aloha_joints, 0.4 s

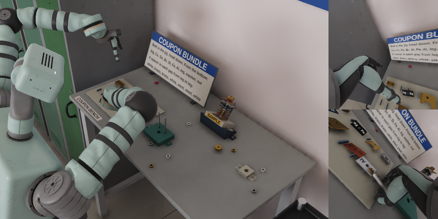R joints 132 20 -107 91 -126 74 -98, 545 102 -1, 0 -3 -100, 100 6 0, 10, tips 15 23 91, 14 56 92, 5 37 62. L joints 159 79 -130 104 -118 82 -98, 608 305 205, 24 -20 -95, -63 -77 0, 60, tips 13 10 103, 13 -88 104, 5 -37 63. Torso joints 120. Base. Camera -45 -854 937, 48 63 -61, 80 -60 0
[2.768, 1.378, -2.270, 1.811, -2.051, 1.426, -1.702, 0.75, 0.013, 0.010, 0.103, 0.013, -0.088, 0.104, 0.005, -0.037, 0.063, 2.305, 0.352, -1.869, 1.581, -2.193, 1.284, -1.706, 0.13, 0.015, 0.023, 0.091, 0.014, 0.056, 0.092, 0.005, 0.037, 0.062, 0.120, 0.000, 0.000, 0.000]

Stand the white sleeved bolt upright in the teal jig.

[2.768, 1.379, -2.270, 1.811, -2.051, 1.426, -1.702, 0.74, 0.013, 0.010, 0.103, 0.013, -0.089, 0.104, 0.005, -0.037, 0.062, 2.305, 0.352, -1.869, 1.582, -2.192, 1.284, -1.706, 0.04, 0.015, 0.028, 0.091, 0.015, 0.051, 0.092, 0.005, 0.037, 0.062, 0.120, 0.000, 0.000, 0.000]
